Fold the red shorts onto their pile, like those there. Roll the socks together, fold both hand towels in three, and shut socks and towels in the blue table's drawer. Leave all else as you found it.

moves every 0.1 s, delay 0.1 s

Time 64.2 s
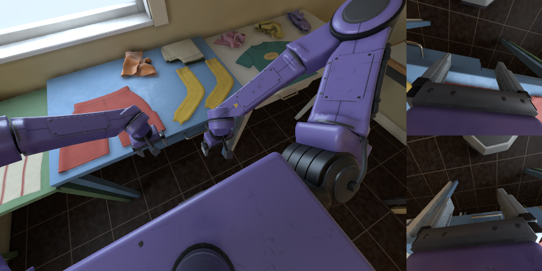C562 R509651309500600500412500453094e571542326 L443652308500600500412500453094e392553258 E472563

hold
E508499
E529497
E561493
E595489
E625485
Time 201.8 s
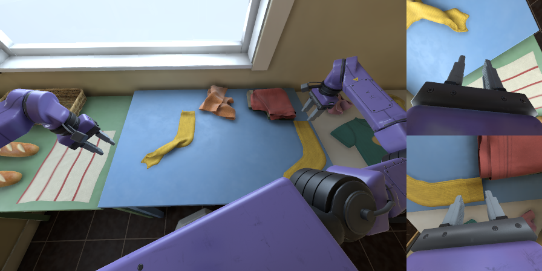C557 R616638360500600495495505600046e619585279 L410622310526597501430520432039e370557230 E476557

R506521505
R503511502
hold
hold
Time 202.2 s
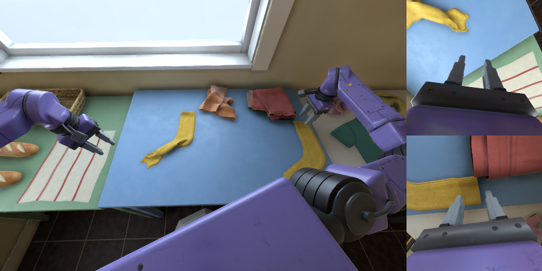C557 R618644361500600495495505600046e619585280 L410622310526597501430520432039e370557230 E476557

hold
hold
R499502500
R499504499
R499507498
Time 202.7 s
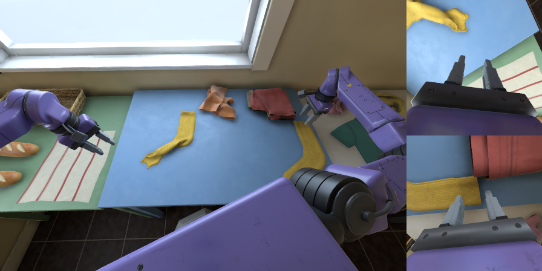C557 R618645361500600495495505600046e619585280 L410622310526597501430520432039e370557230 E476557

R499509497499499500500
R498512496
R498513497
R498513497
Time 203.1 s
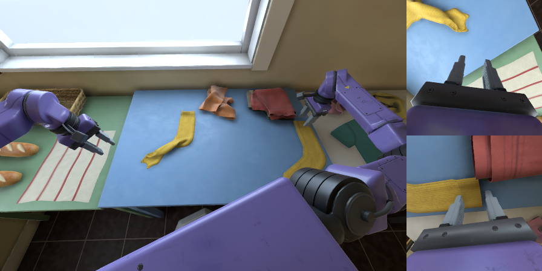C557 R617648360500600494494506600046e619585280 L410622310526597501430520432039e370557230 E476557

R498512498
R499510499
R499508500
R500505500
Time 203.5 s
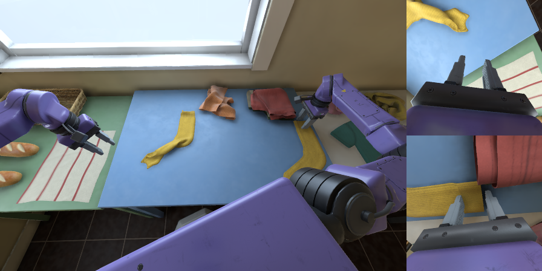C557 R617652360500600494494506600046e619586280 L410622310526597501430520432039e370557230 E476557

hold
hold
hold
R500502498499500500494
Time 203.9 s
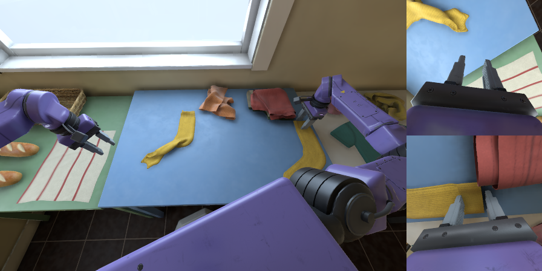C557 R617652360500600495494505600046e619586280 L410622310526597501430520432039e371557230 E476557

R500502497499500500489
R500502496
R500502495498501500492
R500502494
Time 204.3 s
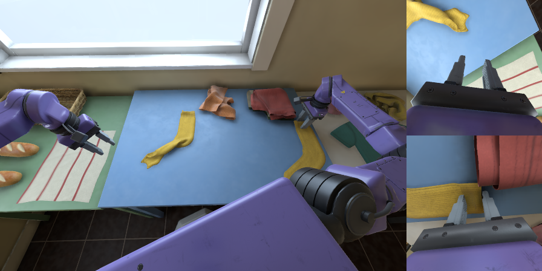C557 R617652359500600494494506600027e619586279 L410622310526597501430520432039e371557230 E476557

R501502494498500500495
R501502495
R501502495499500500494
R501502495499500500500
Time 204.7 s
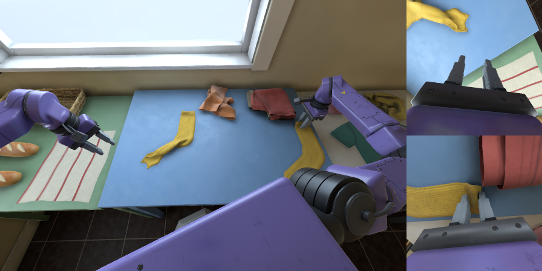C557 R617652358500600493494507600016e619586279 L410622310526596501430520432039e371557230 E476557

R501502495499500500494
R501502495
R501502495499500500497
R501502495498500500500
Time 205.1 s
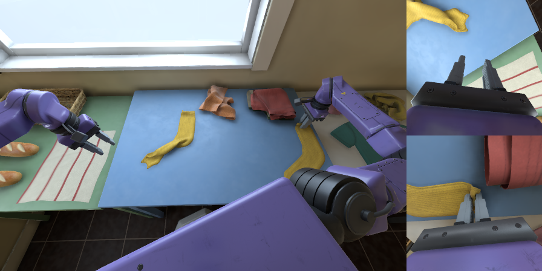C557 R617652356500600492494508600006e619587278 L410622310526596501430520432039e371557230 E476557

R501502495
R501502495
R501502495
R501502496499500500500
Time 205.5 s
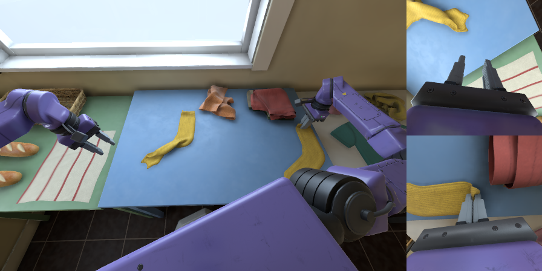C557 R617652355501600491494509599006e619587277 L410622310526596501430520432039e371557230 E476557

hold
hold
hold
R500496495501500500500
R500488491502500500500
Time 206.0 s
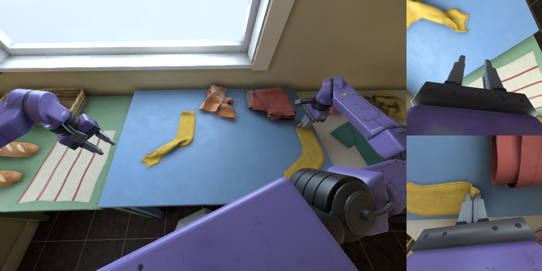C557 R617652355501600490494510599006e620587277 L410622310526597501430520432039e371557230 E476557

R499478486504500500495
R497468482506500500500
R494459482507500500500
R492454483508501500500
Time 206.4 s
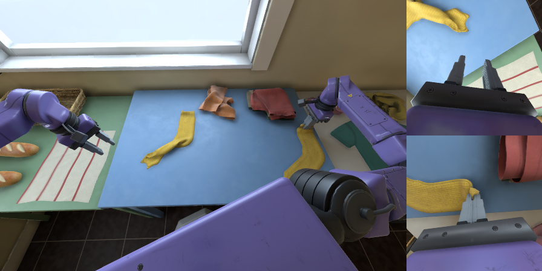C557 R616645350500600495494505600003e621589268 L410622310526597501430520432039e370557230 E476557

R489451487507500500500
R485449491507500501500
R480449493506500501500
R476448494505500501500
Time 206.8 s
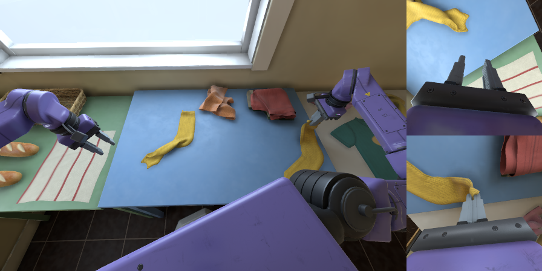C557 R613630346500600504494496600003e621588262 L410622310526597501430520432039e370557230 E476557

R472449495505500500500
R470450496505500500500
R468452496506500500500
R467454495505500501500
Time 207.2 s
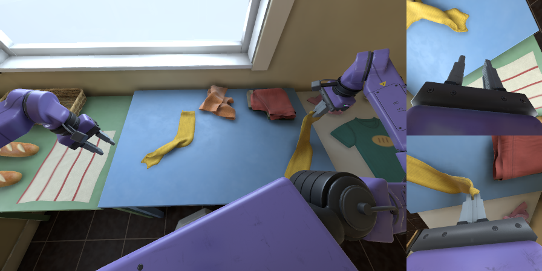C557 R604613345500600510494491599003e622585262 L410622310526597501430520432039e370557230 E476557

R466456495505500501500
R465457495505500501500
R463458495505500501500
R460459496504500501500
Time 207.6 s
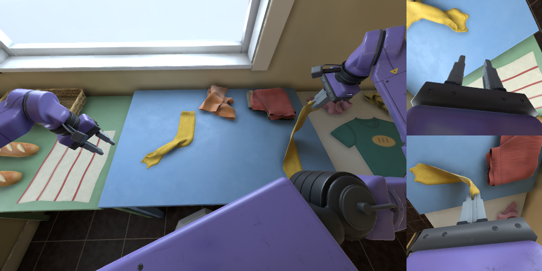C557 R595601343500599515494485599003e622583265 L410622310526597501430520432039e370557230 E476557

R458460496504500500500
R456461496504500500500
R455463495505500500500
R453465494505500501500
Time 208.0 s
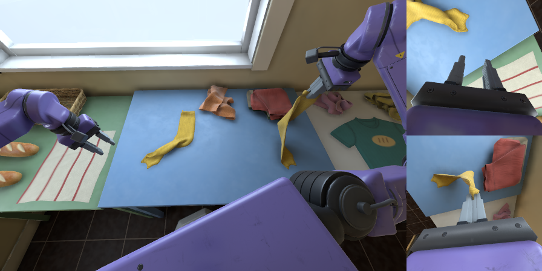C557 R580586342500598520495480598003e621578275 L410622310526597501430520432039e370557230 E476557

R453469494505499501500
R452473494504500501500
R452478493502502501500
R451481491500506501500
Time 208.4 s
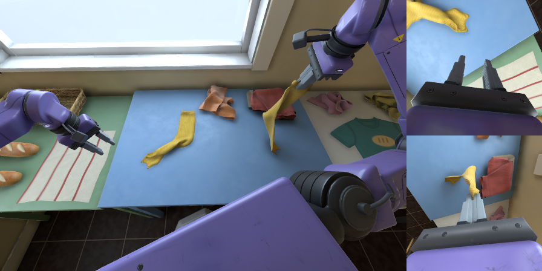C557 R567578340499597524494476597003e619574283 L410622310526597501430520432039e370557230 E476557

R449483489499509502500
R447484488498510502500
R446485487497511503500
R444486486496512503500
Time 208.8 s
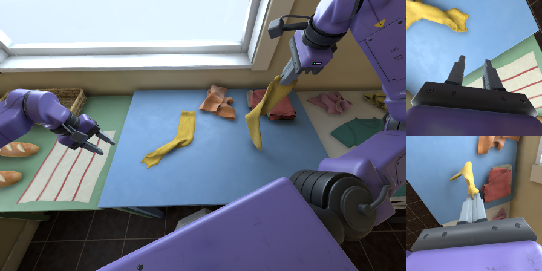C557 R551572337500597524502476597003e613568295 L410622310526597501430520432039e370557230 E476557

R444487485496512503500e469470533
R443489484496512503500e466468530
R444490483496512503500e464469527
R444491482496512503500e461471526
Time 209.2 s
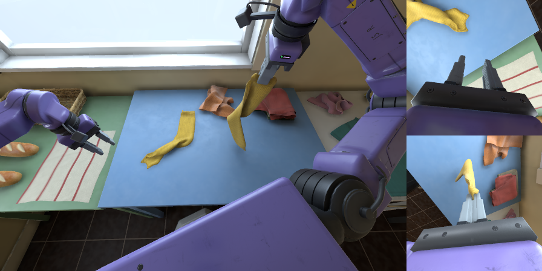C557 R531567332500598519517481597003e600556309 L410622310526597501430520432039e370557230 E476557

R446493482496512503500e460475524
R448494483497513503500e460476520
R450496483497514503500e462478517
R453498484497516503500e462481515
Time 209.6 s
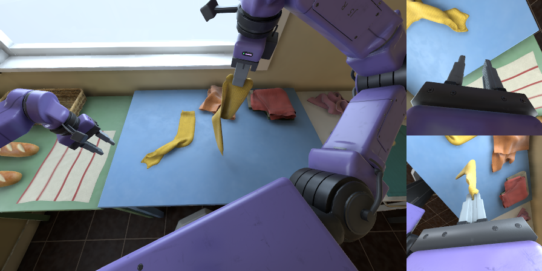C557 R516565327500599516529485595003e590549314 L410622310526597501430520432039e371557230 E476557

R455499483496518503500e462483513
R457500484496521502500e462486512
R459500484497524502500
R460500484497525502500
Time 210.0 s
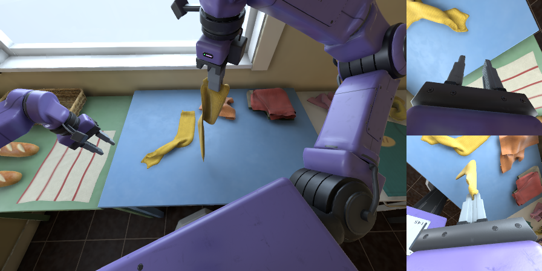C557 R500564321501599512549490586003e575542320 L410622310526597501430520432039e370557230 E476557

R461500483497525502500
R462500483497525502500
R463501483497525502500
R463501482497525502500
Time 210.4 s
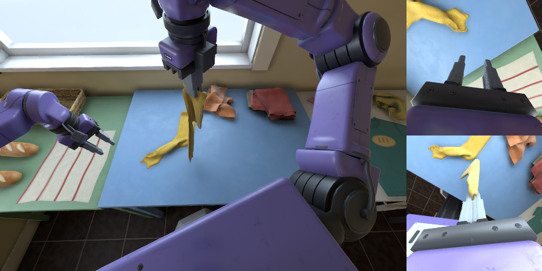C557 R487564316502600508571493570003e562541323 L410622310526597501430520432039e371557230 E476557

R464501482497525502500e464498503
R466501482497525502500
R467500482498525502500
R469500482498525502500
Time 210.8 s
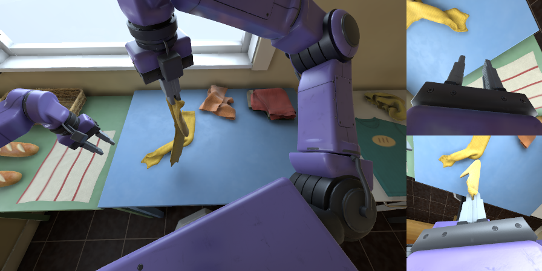C557 R476565310502600504588496548003e550540324 L410622310526597501430520432039e371557230 E476557

R472500482498524502500
R475501484497522502500
R480501486498518502500
R485501490498514501500
